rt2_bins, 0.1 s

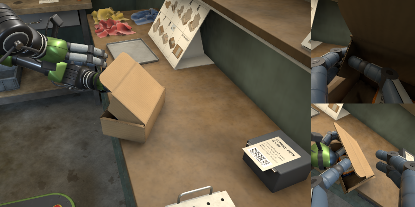R 439 -26 235, 85 23 -47, 47 -75 48, 43, tips 0 -31 145, 12 30 147, -12 30 147. L 574 73 115, 99 -10 6, -10 -99 13, 0, tips 0 -15 134, 12 -25 147, -12 -28 146. Base. Camera 436 -661 554, 20 78 -60, 97 -25 0

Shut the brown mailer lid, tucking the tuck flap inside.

0 125 127 125 119 121 136 168 128 128 128 128 128 128 128 128 128 128 128 128 128 128 128 255 128 128 128 128 128 128 128 128 128 128 128 128
